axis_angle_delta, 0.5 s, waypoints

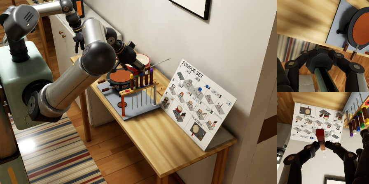R 508 -176 404, 61 -2 -79, -19 97 -17, 9, tips 0 -16 145, 23 84 142, 0 11 147, -23 83 142. L 489 425 202, 24 -24 -94, 25 -92 30, 21, tips 0 20 145, 23 -103 129, 0 -19 147, -23 -102 129. Base. Camera -67 -1207 1135, 39 71 -59, 87 -49 -1

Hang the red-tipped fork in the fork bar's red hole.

right position: 0.2 6.5 1.8; rotation: -0.66 -0.07 0.75 62.7; gripper: 0.0; thumb: 0.0 0.8 -0.3; index: 0.0 -0.4 0.2; middle: 0.0 -1.2 -0.5; ring: 0.0 -0.4 0.2
left position: 0.0 0.0 0.0; rotation: 0.11 -0.93 -0.35 0.8; gripper: 2.1; thumb: 0.0 0.0 0.0; index: 0.0 0.0 0.0; middle: 0.0 0.1 0.0; ring: 0.0 0.0 0.0
base: 0.0 0.0 0.0
